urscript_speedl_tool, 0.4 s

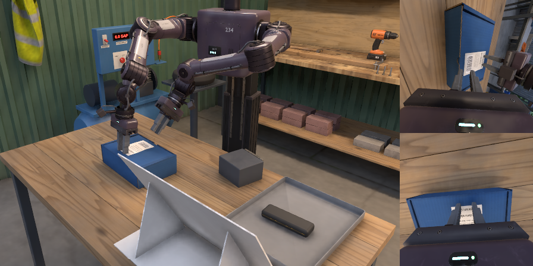R -277 575 1128, -11 99 -9, -66 0 75, 25. L -166 543 1229, -53 71 -47, -53 -71 -47, 16. Base. Camera 666, 0 41 91, 100 -1 0

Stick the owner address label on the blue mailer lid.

speedl(in_tool([0.000, 0.005, -0.028, 0.00, 0.00, 0.00]), a=5) # right
rq_move(196) # right
speedl(in_tool([0.174, 0.020, -0.037, 0.05, -0.02, -0.01]), a=5) # left
rq_move(125) # left
set_base([0.000, 0.000, 0.000])
